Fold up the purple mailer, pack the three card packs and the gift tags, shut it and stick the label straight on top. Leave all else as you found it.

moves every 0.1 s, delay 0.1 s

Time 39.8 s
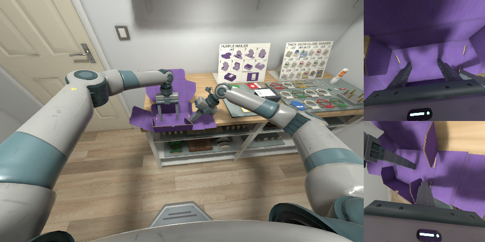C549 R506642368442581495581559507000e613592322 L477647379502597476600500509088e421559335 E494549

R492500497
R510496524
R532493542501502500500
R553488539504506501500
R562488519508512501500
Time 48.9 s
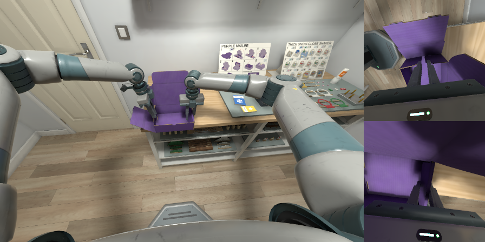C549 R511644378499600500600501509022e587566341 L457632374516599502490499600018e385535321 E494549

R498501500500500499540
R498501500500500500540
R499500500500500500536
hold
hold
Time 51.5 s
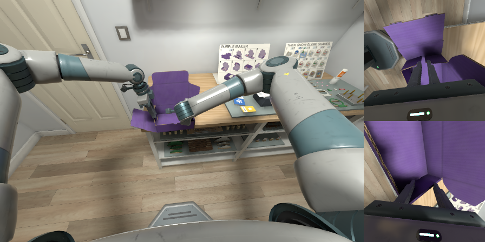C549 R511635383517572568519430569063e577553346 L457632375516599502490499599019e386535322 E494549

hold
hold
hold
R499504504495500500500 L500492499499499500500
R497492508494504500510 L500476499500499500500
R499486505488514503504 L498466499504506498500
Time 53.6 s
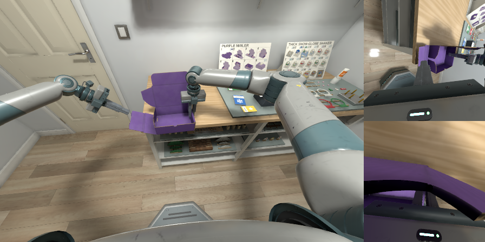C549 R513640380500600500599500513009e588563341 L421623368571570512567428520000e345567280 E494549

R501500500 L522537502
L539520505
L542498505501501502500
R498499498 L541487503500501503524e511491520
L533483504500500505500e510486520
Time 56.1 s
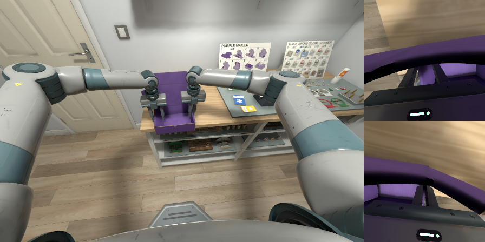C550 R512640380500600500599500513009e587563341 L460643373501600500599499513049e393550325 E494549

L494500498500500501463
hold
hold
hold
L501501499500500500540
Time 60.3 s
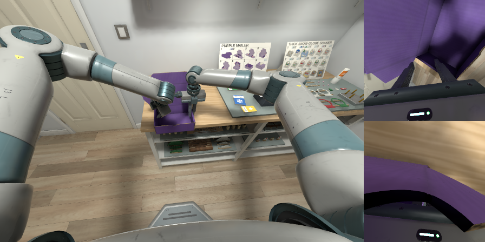C550 R512640380500600499599500513009e587563341 L457622377467585540555552435070e405528327 E494549

R499495499 L465453490484486483500
R499491499 L453455490485488483494
R499486499 L440457489486489484500
R499484499 L429458488486489484494
R500486499 L417460487486489484500e432501453
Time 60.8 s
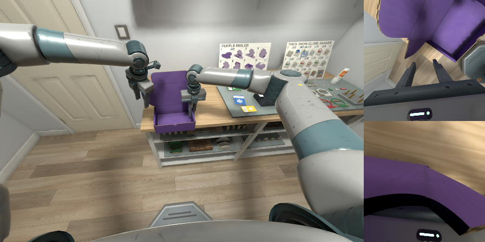C550 R512638380500600500599500513009e587562341 L442606374481596519573526437052e387523317 E494549

R500491499 L410463486487489484492e437504452
L417470488489491486500e449505458
L432477489491493490500
L458486493494496494500
L479493496
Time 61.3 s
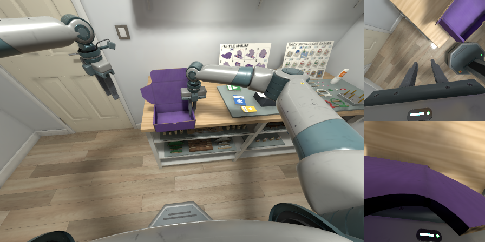C549 R513635381500600500599500513009e588560341 L410593369500600501584500445044e362524298 E494549

L494497498499499500500
hold
hold
hold
hold
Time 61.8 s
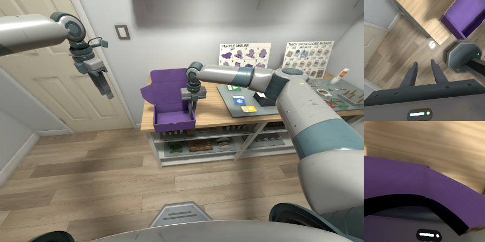C549 R512635380500600500599500513009e588560341 L407592369500600500584500446044e361524297 E494549

hold
R502499498 L501498498
hold
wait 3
L501499499
B504495500
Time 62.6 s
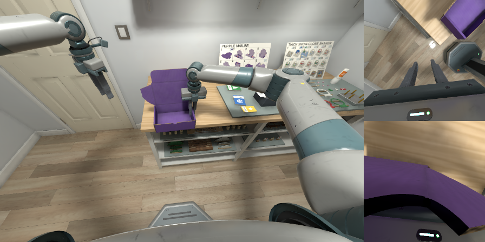C549 R513635380500600500599500513009e588560341 L408592369500600500584500446044e361524297 E494549

B511487500
B519477500
L505500502 B526468500
B532459499
R502499500 B538453499
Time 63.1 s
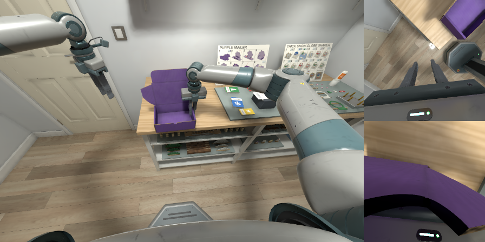C549 R514635381501600500599499513009e589561342 L408592370501600500584500446044e362524298 E494549

R501498499500500501500 B541449500
B543447500
B544446499
B543447499
B541450499
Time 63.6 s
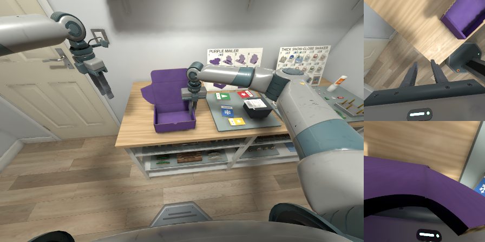C549 R513635380500600500599500513009e591560343 L408592369500600500584500446044e363524300 E494549

B536455500
B531462499
B525470500
B518478499
B510488500
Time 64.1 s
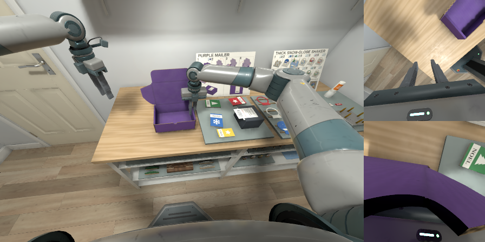C550 R512635380500600499599500513009e588560341 L407592368500600500584500446044e361524297 E494549

hold
hold
hold
hold
hold
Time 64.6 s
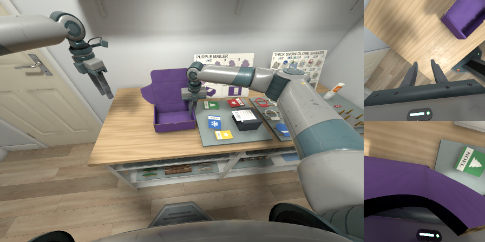C549 R513635380500600500599500513009e589560341 L408592369500600500584500446044e361524297 E494549

hold
hold
hold
hold
hold
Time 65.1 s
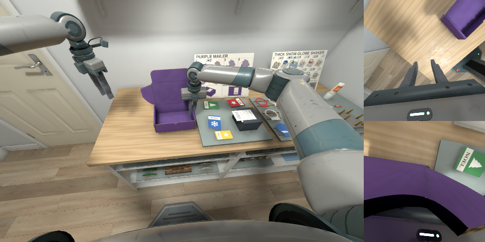C549 R513635380500600499599500513009e588560341 L408592369500600500584500446044e361524297 E494549

hold
R498503497500502500500
R496507495500503500500
R496511494
R497512496
R499510498
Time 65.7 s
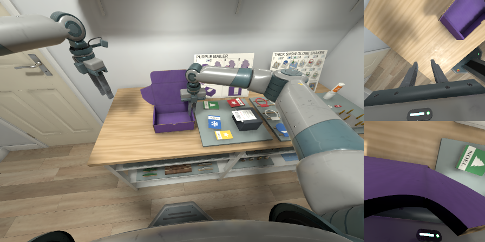C549 R512638379500600499599500511009e587562341 L408592369500600500584500446044e361524297 E494549

R500508499
hold
R501502499500500501517
hold
hold
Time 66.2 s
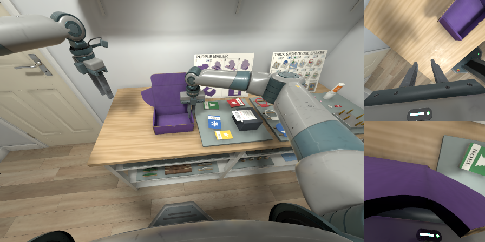C549 R511641379500600499599500511018e587563341 L408592369500600500584500446044e361524297 E494549

hold
R500497499
R500489499
R501477499
R501463499
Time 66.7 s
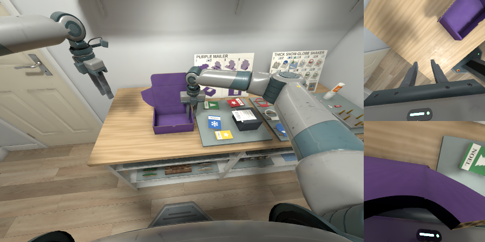C549 R511638379500600499599500511026e587562341 L408592369500600500584500446044e361524297 E494549

R502453499501500500508
R503454499
R504461499e501477501
R504476499
hold
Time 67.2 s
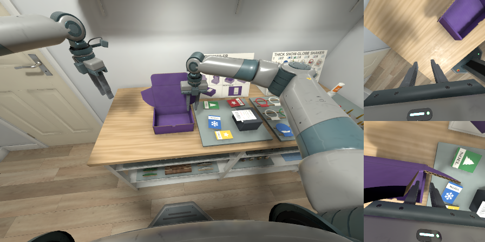C549 R512622379500600500599500511034e589553341 L408592369500600500584500446044e361524297 E494549

hold
hold
hold
B500496500
B500485501
B500468502
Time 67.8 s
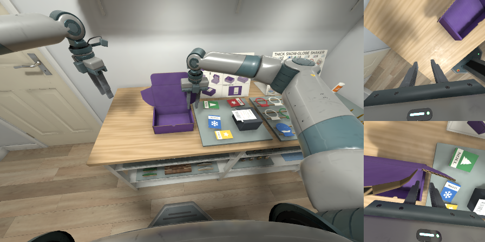C549 R513621379500600500599500511034e591552341 L408592369501600500584499446044e362524297 E494549

B499453503
B499444503
B499442503
B499447503
B499458503
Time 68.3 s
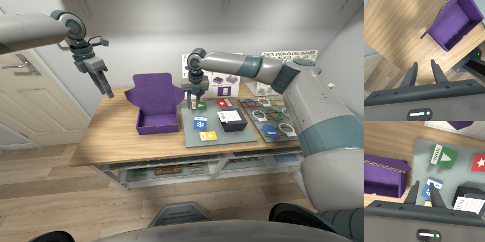C549 R512621379499600500599501510034e588552341 L407591369500600500584500446044e359524297 E494549

B500474502
B500490501
hold
hold
hold
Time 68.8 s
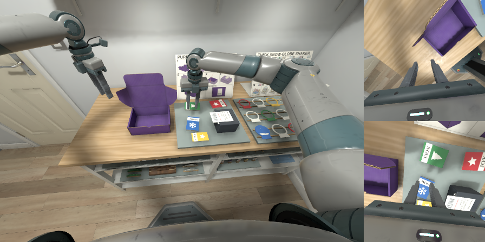C549 R512621379500600500599500511034e589552341 L408592369500600500584500446044e361524297 E494549

hold
hold
hold
hold
hold
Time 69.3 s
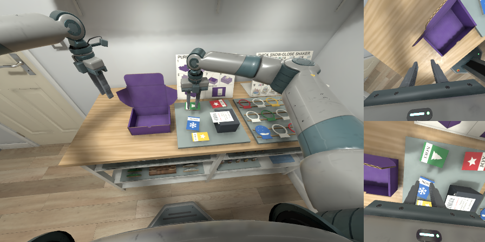C549 R512621379500600500599500511034e589552341 L408591369500600500584500446044e361524297 E494549

R503501485500506500500
R505505472500512500523
R507515462500520500500
R507524463500523500540
R505529473500519500540
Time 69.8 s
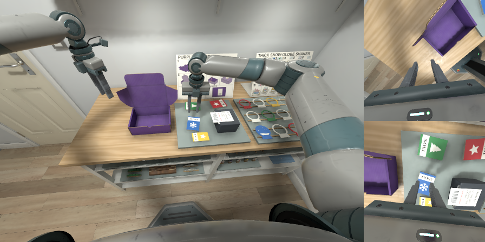C549 R514625370500600500600500494034e594555339 L408591369500600500584500446044e361524297 E494549

R503528485499512500540
R501520493499505500540
R501511498499501500522
R500504498500500500500
hold
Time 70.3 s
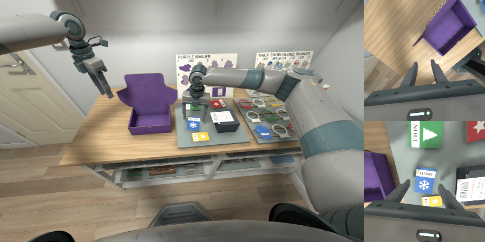C549 R515633366500600500599500484096e595559338 L408592369500600500584500446044e361524297 E494549

hold
R501499499
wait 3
R500511499500499500500
R500523499e498510500
R500531499e496516500
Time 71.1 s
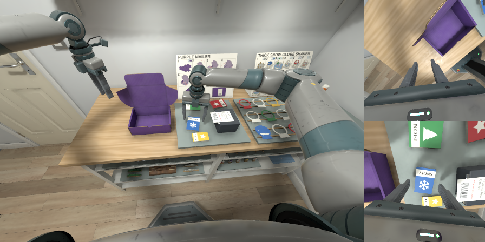C549 R515634366500600500599500484096e595561339 L408591369500600500584500446044e361524297 E494549

R501529500e496515500
R501519499
R501510499
hold
hold
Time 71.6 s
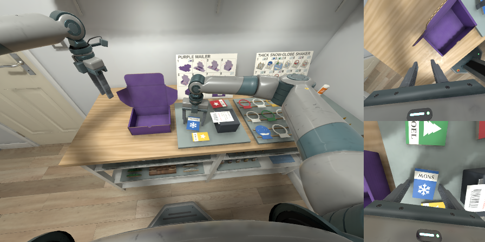C549 R515643366500600500599500485096e594564338 L408592369500600500584500446044e361524297 E494549

hold
R500499499500500500475
hold
hold
hold
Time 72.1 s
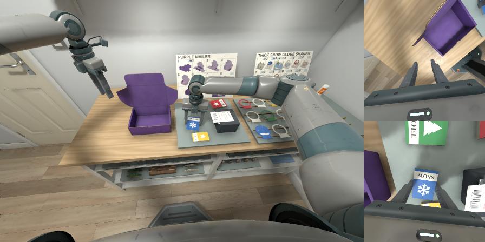C549 R514643366500600500599500485074e594564338 L408591369500600500584500446044e361524297 E494549

hold
R501499499500500500496
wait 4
R501499499
hold
hold
R501484499
R499469499
R491450502501498500500
R478443504500496500500
R454450506500492500500e457472515
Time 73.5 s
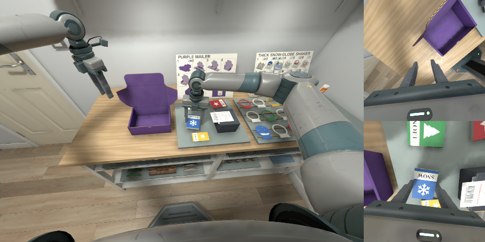C549 R513634367500600500599500485073e593558339 L408591369500600500584500446044e361524297 E494549

R432464508500489500500
R416480508500488500500
R409490507500489500500
R408496505501491501500
R410500504501492501500e409500502
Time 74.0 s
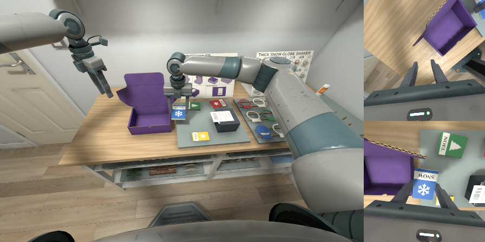C549 R486622370501600499600499499073e563553346 L408591369500600500584500446044e361523297 E494549

R415504503501492501500
R425511502501493501500
R443533501
R462554501
R480561500
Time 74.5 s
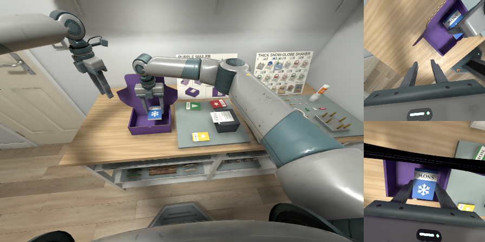C549 R456627372501600499600499508073e535558344 L408591369500600500584500446044e362524297 E494549

R492555500
R499539500e492522496
R501524499
R501511499
R501505499500500500515
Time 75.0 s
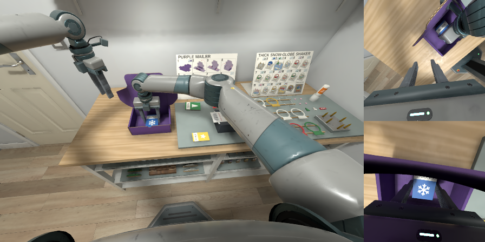C549 R452645372500600500600500508073e531566342 L408591369500600500584500446044e361523297 E494549

R501501499
hold
hold
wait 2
R501484499
R502467499
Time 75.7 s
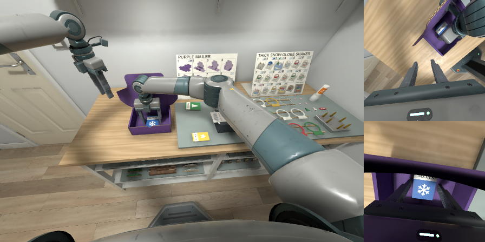C549 R452646372500600499600500508088e531567342 L408591369500600500584500446044e361524297 E494549

R504443499
R509429498
R521437497500503500500e522464507 Le502501503
R537455497500507500500
R558475498500510500500
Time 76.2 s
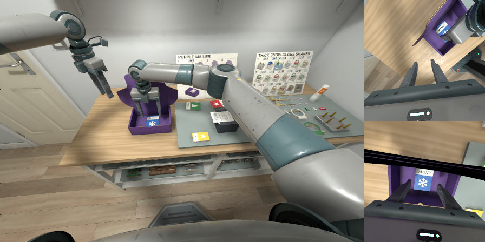C549 R455626372500600500600500507088e538554344 L408591369500600500584500446044e362524297 E494549

R576486500500512500503
R591491503500513500500e587496503
R600494505499513500500e592498498
R602496507499513500500e591498491
R600498511499515499505e585501486
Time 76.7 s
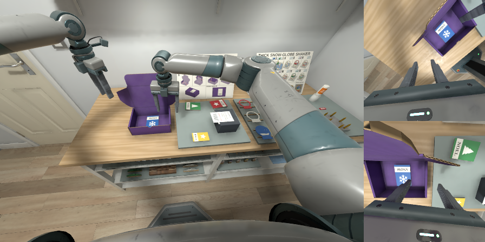C549 R486620372499600501600501491091e571552345 L408592369500600500584500446044e361524297 E494549

R594498518499523499500e574499483
R589499526499532499500
R586499537499540500500
R585500547500544500500
R585500555500546499500
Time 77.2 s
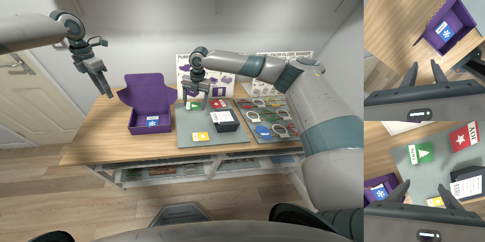C549 R521620382499600500589500455096e597552338 L408591369500600500584500446044e361524297 E494549

R582500558500547499500e520501492
R576500556500547499500e510500496
R567501552501546499500e502500499
R555509542501540499500e497504501
R542518532501532499500
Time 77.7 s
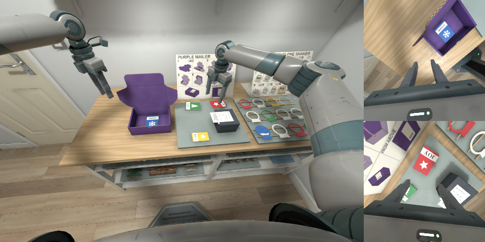C549 R552621404500600499545499411096e603552335 L408592369500600500584500446044e361524297 E494549

R528530520501521499500
R517537511
R508530505
R503518501
hold
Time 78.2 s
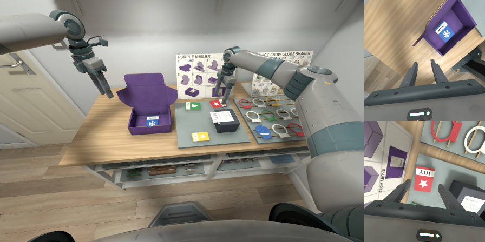C549 R561631411500600499523499403096e602557336 L408591369500600500584500446044e361524297 E494549

hold
hold
hold
hold
R499511499
R499523499500501500500
